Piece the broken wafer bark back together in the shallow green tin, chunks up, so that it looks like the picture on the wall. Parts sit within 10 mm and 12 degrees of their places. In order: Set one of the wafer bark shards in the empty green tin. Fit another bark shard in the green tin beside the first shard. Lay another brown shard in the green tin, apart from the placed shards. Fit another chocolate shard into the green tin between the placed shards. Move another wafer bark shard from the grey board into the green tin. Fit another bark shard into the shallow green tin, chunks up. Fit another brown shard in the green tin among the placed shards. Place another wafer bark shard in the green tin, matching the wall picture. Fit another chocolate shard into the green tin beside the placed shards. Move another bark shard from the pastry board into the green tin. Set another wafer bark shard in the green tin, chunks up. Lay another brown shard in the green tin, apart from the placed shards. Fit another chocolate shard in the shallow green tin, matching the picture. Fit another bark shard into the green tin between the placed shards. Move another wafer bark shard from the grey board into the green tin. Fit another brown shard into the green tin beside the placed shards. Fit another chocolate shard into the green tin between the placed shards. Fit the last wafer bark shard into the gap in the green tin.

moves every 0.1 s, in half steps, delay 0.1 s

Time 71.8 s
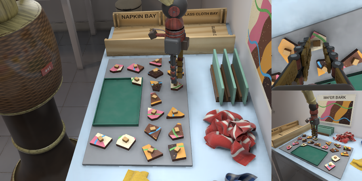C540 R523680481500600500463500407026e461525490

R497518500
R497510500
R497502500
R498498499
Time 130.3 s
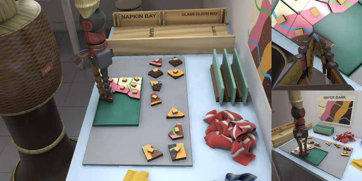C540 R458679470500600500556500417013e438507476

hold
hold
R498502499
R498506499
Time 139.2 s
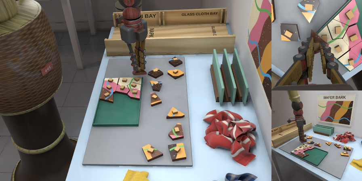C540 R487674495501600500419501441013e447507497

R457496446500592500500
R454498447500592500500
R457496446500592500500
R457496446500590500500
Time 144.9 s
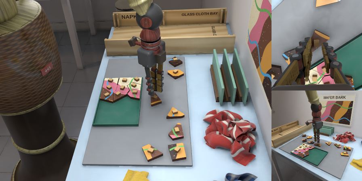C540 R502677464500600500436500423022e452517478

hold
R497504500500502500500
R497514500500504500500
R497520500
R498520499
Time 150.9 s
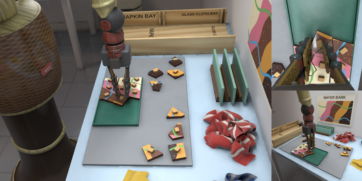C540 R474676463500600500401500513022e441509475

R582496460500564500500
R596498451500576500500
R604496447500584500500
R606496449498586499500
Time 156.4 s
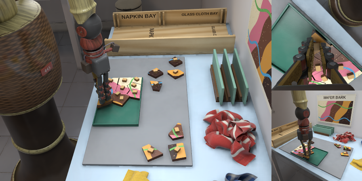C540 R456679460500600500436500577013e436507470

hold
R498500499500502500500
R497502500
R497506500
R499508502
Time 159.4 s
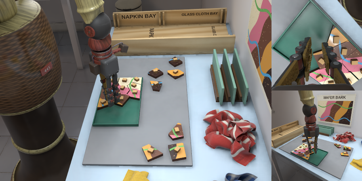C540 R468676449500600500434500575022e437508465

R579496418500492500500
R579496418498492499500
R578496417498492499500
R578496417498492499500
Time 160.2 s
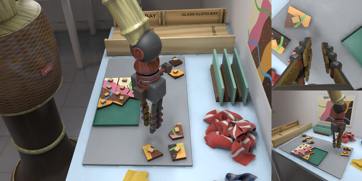C540 R499676418499600501427499568022e445522453

R567496431498492499500
R554498444497494497500
R537500461498496496500
R522502474
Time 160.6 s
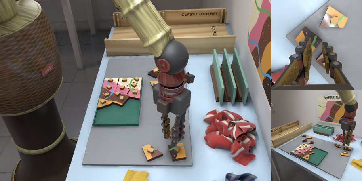C540 R513676405499600500423499564022e449532447

R512504486498498499500
R504504495
hold
R500496500
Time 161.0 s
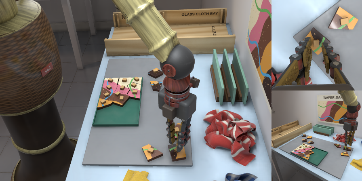C540 R516677402500600500423500563022e451537446

hold
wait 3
R497496503
hold
hold
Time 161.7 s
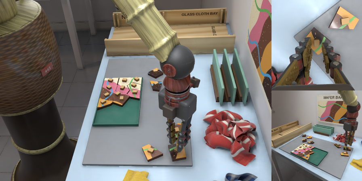C540 R516677402500600500423500563022e451536446

hold
R499506502500498500500
R499514502
R497520500500498500500
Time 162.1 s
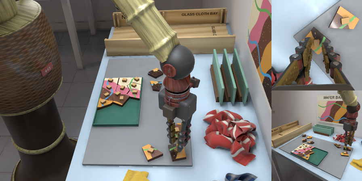C540 R516679402500600500422500563022e451538446

R498520499
R497518500
R499512502
hold
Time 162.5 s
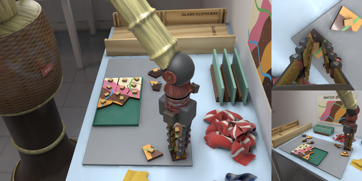C540 R516683402500600500422500562022e452541445

hold
R497496500500500500489
hold
hold
hold
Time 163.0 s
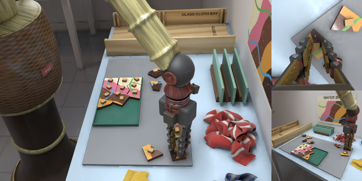C540 R516683402500600500422500562021e452541445

hold
hold
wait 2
R499482502
R495466503500498500500
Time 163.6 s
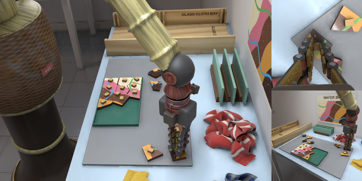C540 R516683402500600500422500562013e452541445

R487456512501488498500
R473458525500476500500
R456464544500458500500
R441472562500442500500
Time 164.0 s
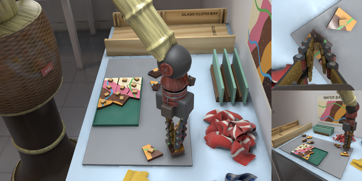C540 R512676405500600500415500553013e449530448

R425484578500426500500
R414492587502416501500
R410498591500412503500
R411498590500412503500
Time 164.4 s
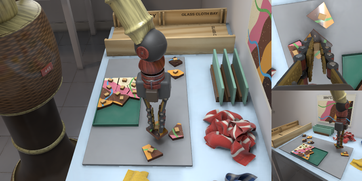C540 R499673419501600500401501510013e444520453

R421498582502420501500
R431498570502432501500
R448504550502450501500
R466514534502466501500
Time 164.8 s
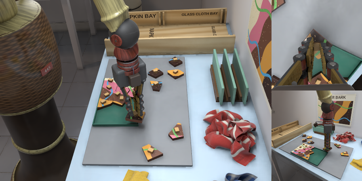C540 R483674436501600500410501455013e439512460

R480522517502480501500
R491524508
R495516503502498501500
hold
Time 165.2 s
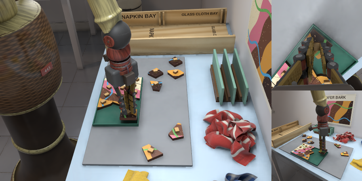C540 R478678440500600500419500441013e440513461

R497496500500500500500
hold
hold
hold
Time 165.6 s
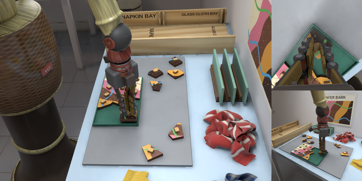C540 R478679441500600500420500441013e440514461

R497500497
R496502499
R496506499
R498508499
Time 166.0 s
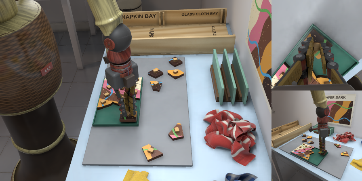C540 R478680440500600500420500441013e441515461

R500506497
R502504494
R501504496
R498504499
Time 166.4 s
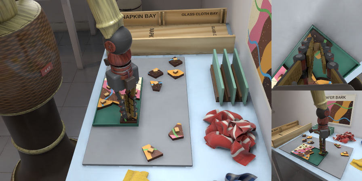C540 R478681440500600500420500441013e441516460

hold
R497498500498502499500
hold
hold
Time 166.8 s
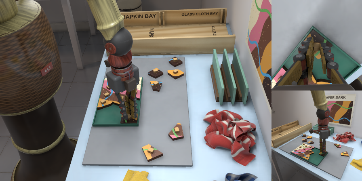C540 R479682440500600500419500441013e442517460

R498498499500500500509
hold
hold
hold
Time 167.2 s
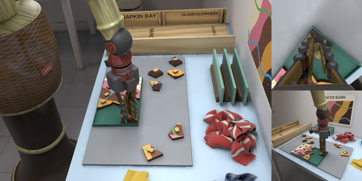C540 R479682440500600500419500441013e442517460

hold
hold
R497494500
R497482500
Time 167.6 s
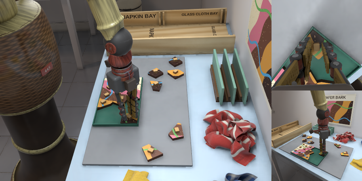C540 R479682440500600500419500441022e442517460

R497468497500498500500
R503462484500494500500
R511468469500490500500
R524480444500482500500
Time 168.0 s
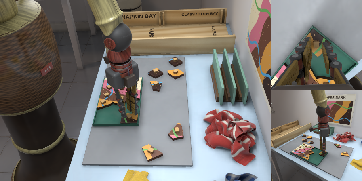C540 R479678439500600500420500440022e440513461

R534492421500476500500
R541498401500468500500
R545498391500464500500
R544496398500466500500
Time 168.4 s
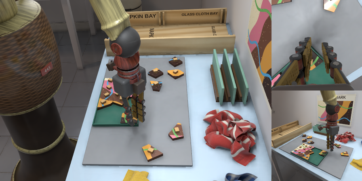C540 R487676421500600500434500425022e440519451

R536496412500472500500
R525500437498478499500
R517502459498486499500
R507504480498492499500
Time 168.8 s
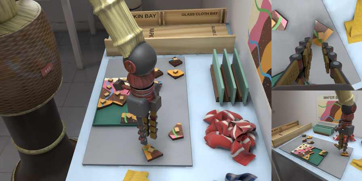C540 R494676405500600501449501414022e441525444

R506502490
R501502498
R499500502
hold
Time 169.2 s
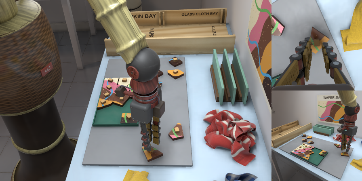C540 R495677403500600501451501413022e442527443

hold
R499504502
R497512500
R496520502
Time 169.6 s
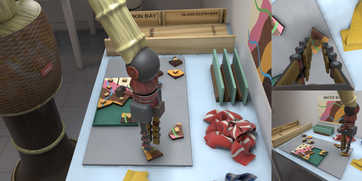C540 R495678403500600500451501413022e442527443

R499522502
R499518502
R499512502
hold
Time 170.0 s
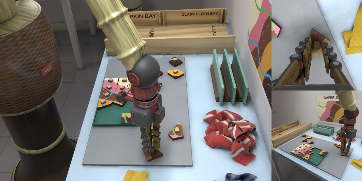C540 R495683403500600501451501413022e443531443

hold
R499496502498500499489
hold
hold
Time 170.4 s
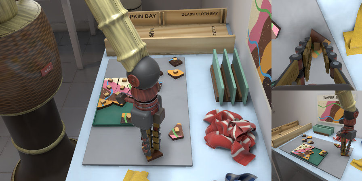C540 R495683403500600500451500413022e443531442

hold
hold
hold
hold
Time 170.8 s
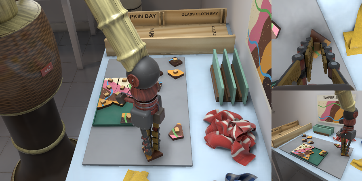C540 R495684403501600500451500413013e443531443

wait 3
R497482500
R497466503500498500500
R495456515500492500500
R488458532502482501500
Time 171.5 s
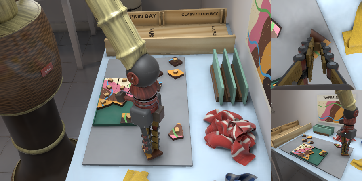C540 R495681403501600500451500413013e442529443

R481466555499466502500
R476474577499452502500
R470486599500440500500
R467492609502432501500
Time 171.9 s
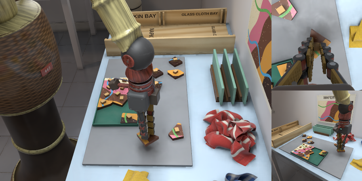C540 R492674413500600499471500404013e441520449

R463496613502428501500
R464498612502430501500
R467496602500436500500
R471498586500446500500
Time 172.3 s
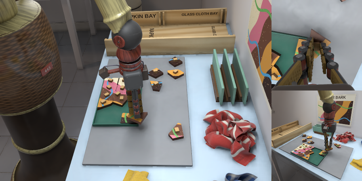C540 R485674435500600500520499402013e440512461

R479504561502460501500
R486514541502472501500
R492522522503484500500
R494526510
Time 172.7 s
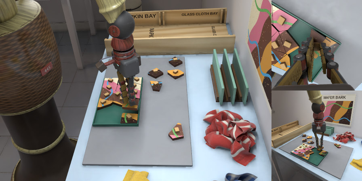C540 R481675449500600499549499413013e441510468

R496516502
hold
hold
R497494500500500500500
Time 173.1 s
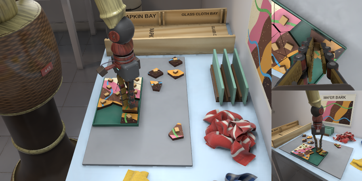C540 R480679450500600500551500414013e443513467

R497496500
hold
hold
hold
hold
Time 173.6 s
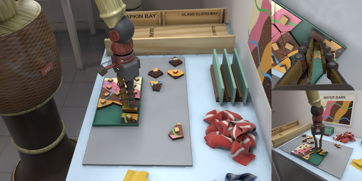C540 R480679451500600500551500414013e443513467

R497496497
hold
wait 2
R498498499
R498502499
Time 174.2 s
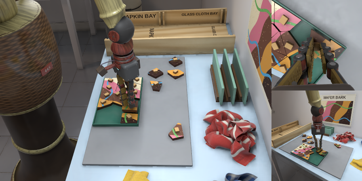C540 R480679450500600500551500414013e442513467

R497504500
R497508500
R498508499
R500508497
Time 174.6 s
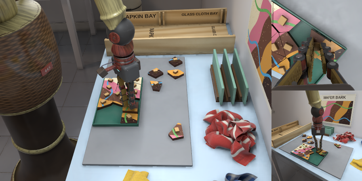C540 R480681450500600500551500414013e443515467

R501504496
R500504497
R497502497
hold
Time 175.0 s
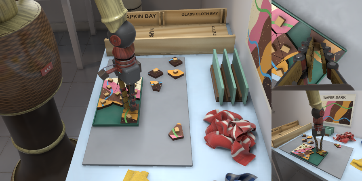C540 R481682450500600500551500414013e444516466

hold
R498498499500500500509
hold
hold
hold
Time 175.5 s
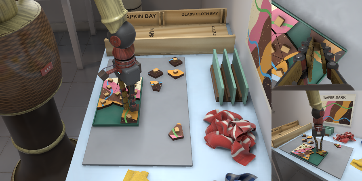C540 R481683450500600500551500414013e444516466

hold
hold
hold
hold
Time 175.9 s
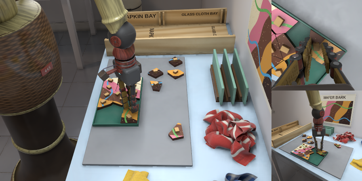C540 R481683450500600500551500414022e444516466

R497494500
R497482500
R498468499
R504462493500510500500
R510468488500524500500
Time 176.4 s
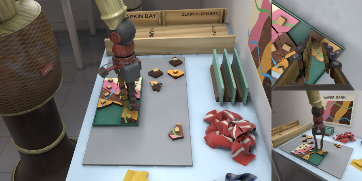C540 R481678449500600500549500413022e442513467

R524480478500542500500
R538490469500558500500
R548498460500574500500
R554498457500584500500
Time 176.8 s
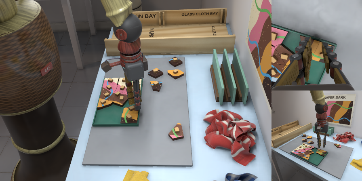C540 R487676445500600500520500402022e443513466

R555496455501590498500
R553496454500590497500
R553496454498590499500
R555496455498590499500
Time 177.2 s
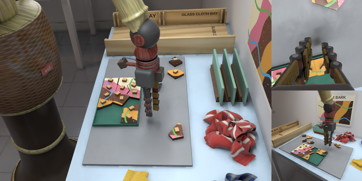C540 R499676436500600500459500409022e446518462

R555496455498590499500
R554498457500588497500
R548496460500580497500
R541496464500570500500
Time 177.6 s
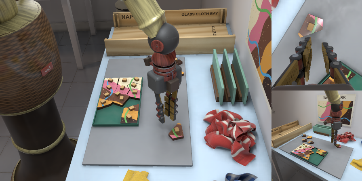C540 R511676427500600500413500451022e450525459

R531498474500552500500
R520502483498534499500
R508504491500520497500
R501504496
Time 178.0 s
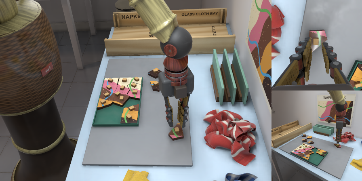C540 R517676422500600500402500482022e453530456

hold
R498498499498500499500
hold
hold
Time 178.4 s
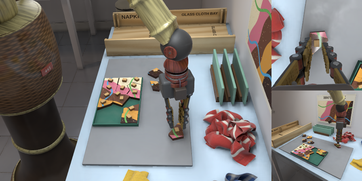C540 R517677421500600500401500484022e453531456

R497504500500502500500
R497512500
R497520500
R498520499
